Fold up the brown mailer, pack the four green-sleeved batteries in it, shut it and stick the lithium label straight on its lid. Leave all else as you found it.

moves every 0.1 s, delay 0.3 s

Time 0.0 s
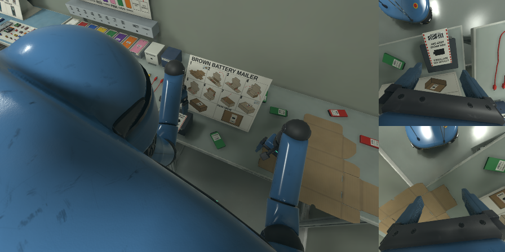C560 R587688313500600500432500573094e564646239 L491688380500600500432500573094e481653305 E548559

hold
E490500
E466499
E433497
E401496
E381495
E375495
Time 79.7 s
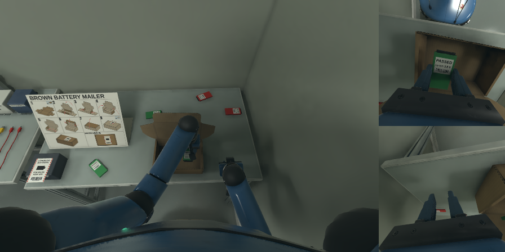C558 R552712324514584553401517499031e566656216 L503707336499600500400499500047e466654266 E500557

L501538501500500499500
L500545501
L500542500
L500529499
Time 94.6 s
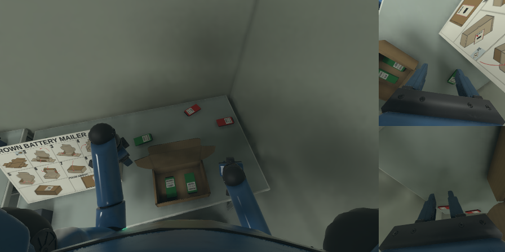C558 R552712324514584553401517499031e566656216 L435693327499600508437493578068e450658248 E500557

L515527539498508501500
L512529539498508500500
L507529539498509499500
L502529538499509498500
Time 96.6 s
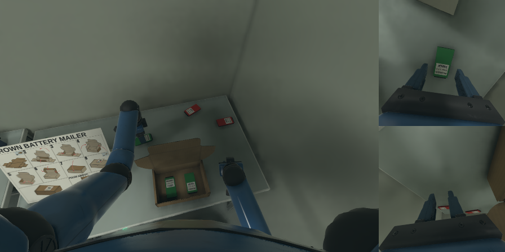C558 R552712324514584553401517499031e566656217 L441721364500600500462500593068e448645287 E500557

L500509500
hold
hold
L500499499500500500491
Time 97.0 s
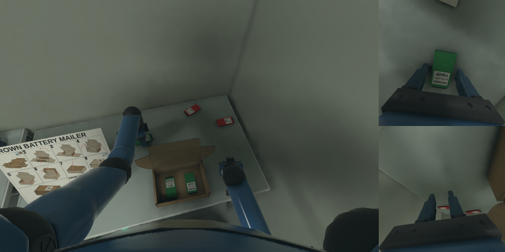C558 R552712324514584553401517499031e566656216 L441730364500600500463500593066e447643289 E500557

hold
hold
hold
L500481498501498500500
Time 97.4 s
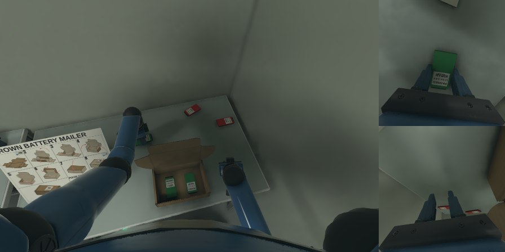C558 R552712324514584553401517499031e566656217 L441730364500600500463500593047e447643290 E500557

L500462494503495500500
L501456486504491501500
L501455479505489501500
L501455474505489501500
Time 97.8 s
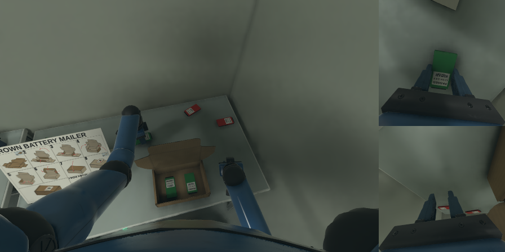C558 R552712324514584553401517499031e566656216 L441721363500600502460498591047e448647283 E500557

L500456472506489501500
L499458470506489501500
L499459468506489501500
L498460467507489501500
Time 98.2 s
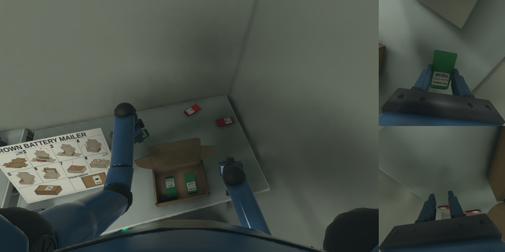C558 R552712324514584553401517499031e566656217 L441701353497599512445489583047e449654267 E500557

L497462465508490501500
L497464462508489501500
L499467460507488501500
L504472458507487501500
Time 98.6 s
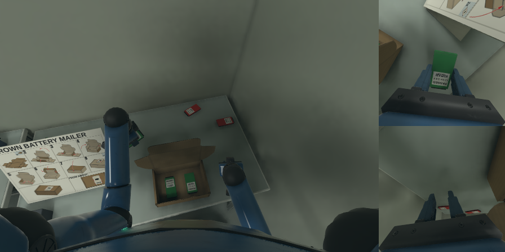C558 R552712324514584553401517499031e566656216 L440683338492597522433479571047e451658252 E500557

L510479456506486500500
L519490456503486499500
L527500457501486497500
L533510461499486496500
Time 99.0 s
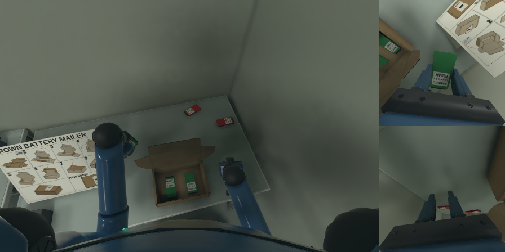C558 R552712324514584553401517499031e566656216 L442672322487594530422471556047e452659239 E500557

L537517466498486495500
L540523472497487494500
L542527479495487494500
L543530488494486493500
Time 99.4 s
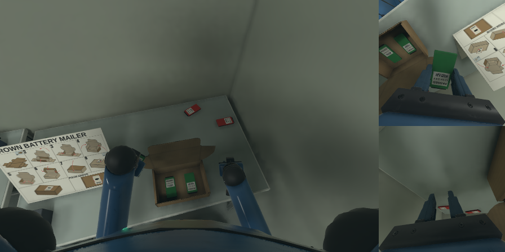C558 R552712324514584553401517499031e566656217 L456674303484595528410475535047e446656219 E500557

L545530497494485493500
L546529505494485493500
L546527511494485492500
L546526515494485492500
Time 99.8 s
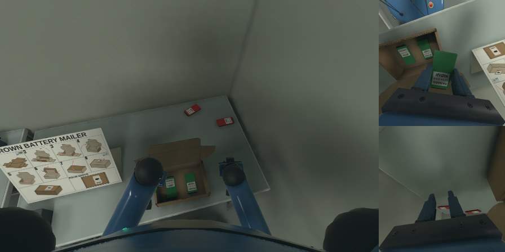C558 R552712324514584553401517499031e566656217 L473685297487597519403484519047e441656221 E500557

L545526515494485493500
L544528512494485494500
L541528508494485494500
L526517504496491496500
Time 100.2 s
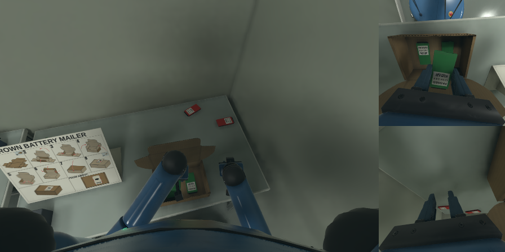C558 R552712324514584553401517499031e566656216 L495699303495600506400495494047e450659237 E500557

L509505501
L501500499500499499500
hold
L500500500
